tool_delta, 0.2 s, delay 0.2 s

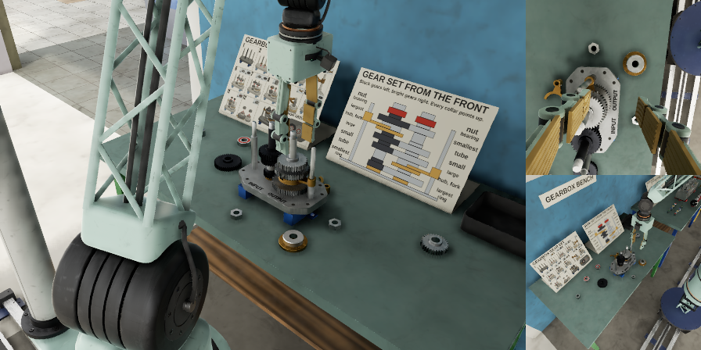R 78 540 976, 0 100 2, -74 1 -67, 72. Camera 798, 0 55 83, 100 0 0

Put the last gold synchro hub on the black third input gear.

R549545569499502509500
